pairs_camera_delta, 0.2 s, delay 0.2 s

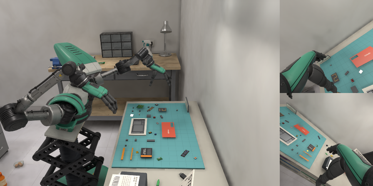R -167 71 968, 4 91 40, 100 -2 -5, 96, tips 15 -12 123, 21 106 124, 4 106 125, -13 107 122, -28 104 102. L 126 -56 1396, 4 91 40, -100 2 5, 96, tips 15 12 123, 21 -106 124, 4 -106 125, -13 -107 122, -28 -104 102. Base. Camera 752, -4 -91 -40

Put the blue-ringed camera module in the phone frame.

R: position x=+0 y=+0 z=-1 | L: position x=+0 y=+0 z=-1 | base forward=+4 left=-69 turn_left=-1.5
